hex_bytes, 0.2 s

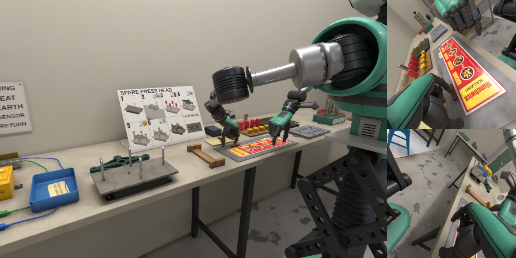R 399 357 965, 0 100 1, -83 0 -56, 40, tips 15 9 125, 15 84 126, 6 43 74, -10 41 66, -22 39 60. L 184 392 1017, -1 100 0, -83 -1 -56, 40, tips 15 -9 124, 15 -84 125, 7 -44 74, -10 -41 66, -22 -39 60. Base. Camera 424, 1 31 95, 100 -3 0

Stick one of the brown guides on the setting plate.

80080080080080080096380080080080080080080080080080080080080080080080680081D80080080094B800800800800800800800800800800800800800800800800800800
